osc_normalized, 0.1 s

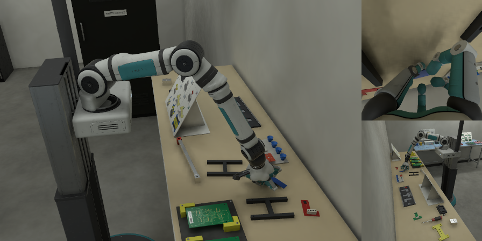R 681 -128 14, 32 28 -90, 68 59 43, 20, tips 0 0 146, 25 -8 108, 15 22 109, -16 22 108, -25 -8 108. Base. Camera 253 -1221 977, 8 86 -50, 99 -12 -5

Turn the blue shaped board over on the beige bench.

[0.002, 0.002, 0.022, 0.000, 0.000, 0.000, 0.74, 0.000, 0.000, 0.000, 0.000, 0.000, 0.000, 0.000, 0.000, 0.000, 0.000, 0.000, 0.000, 0.000, 0.000, 0.000, 0.000, 0.000, 0.000]
